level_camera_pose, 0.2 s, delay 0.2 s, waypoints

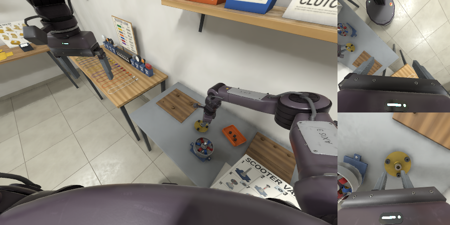R 244 662 418, 0 100 0, 27 0 96, 39. L -258 226 333, 0 100 0, -100 0 5, 110. Base. Camera 756, 0 80 61, 100 0 0
R561665355500600500527500596039 L436557333500600500400500505110 B500500500

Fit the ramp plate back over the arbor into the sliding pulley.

R561670359500600501525499597039 L435557333 B500500501
